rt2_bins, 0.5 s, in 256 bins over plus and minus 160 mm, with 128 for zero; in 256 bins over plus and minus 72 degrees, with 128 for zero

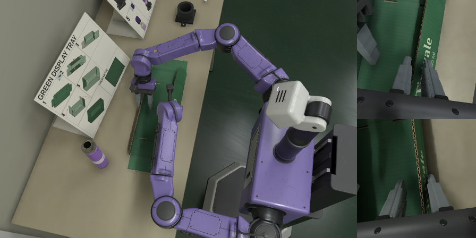R 583 -184 33, -9 49 -87, 99 11 -4, 37. L 472 -183 57, 17 -49 -85, -99 -8 -15, 21. Base. Camera 266 368 1225, 12 -40 -91, -97 -24 -3

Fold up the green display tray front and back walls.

0 144 126 159 129 130 125 120 95 125 139 127 136 128 119 128 128 128
